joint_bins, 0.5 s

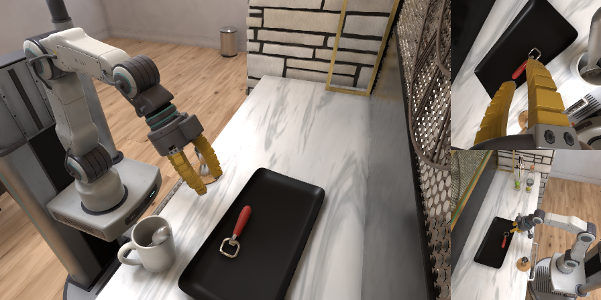R joints 9 2 94 50 27, 500 -73 1075, 54 -9 -84, -52 -82 -25, 40. Torso joints 342. Camera 712 -431 1489, -32 71 -62, 92 39 -3

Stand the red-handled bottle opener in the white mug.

107 173 84 164 84 98 128
